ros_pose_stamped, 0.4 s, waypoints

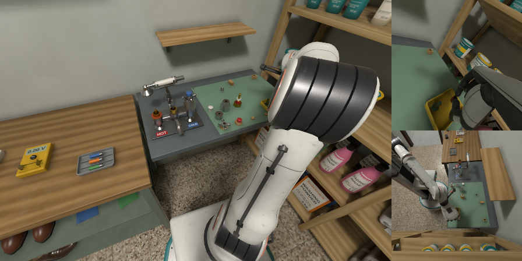R 522 -471 912, 5 -7 -100, 56 -82 8, 2, tips 24 49 155, 26 82 157, 9 63 92, -14 59 83, -31 58 75. Base. Head -17 49. Camera 16 132 1416, 63 -19 -75, -30 -96 0
pose: {position: {x: 0.5221, y: -0.4708, z: 0.9123}, orientation: {x: 0.955, y: 0.294, z: 0.012, w: 0.040}}
gripper: {position: 0.0018}
thumb: {thumb_x: 0.0245, thumb_y: 0.0494, thumb_z: 0.1545}
index: {index_x: 0.0261, index_y: 0.0816, index_z: 0.1567}
middle: {middle_x: 0.0091, middle_y: 0.0634, middle_z: 0.0924}
ring: {ring_x: -0.0143, ring_y: 0.0594, ring_z: 0.0826}
little: {little_x: -0.0306, little_y: 0.0584, little_z: 0.0749}
base: {forward: 0.0000, left: 0.0000, turn_left: 0.000}
head: {pan: -0.300, tilt: 0.849}

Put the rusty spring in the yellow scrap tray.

pose: {position: {x: 0.5223, y: -0.4692, z: 0.9124}, orientation: {x: 0.955, y: 0.294, z: 0.012, w: 0.040}}
gripper: {position: 0.0000}
thumb: {thumb_x: 0.0252, thumb_y: 0.0533, thumb_z: 0.1527}
index: {index_x: 0.0268, index_y: 0.0776, index_z: 0.1547}
middle: {middle_x: 0.0091, middle_y: 0.0635, middle_z: 0.0923}
ring: {ring_x: -0.0145, ring_y: 0.0597, ring_z: 0.0822}
little: {little_x: -0.0301, little_y: 0.0584, little_z: 0.0748}
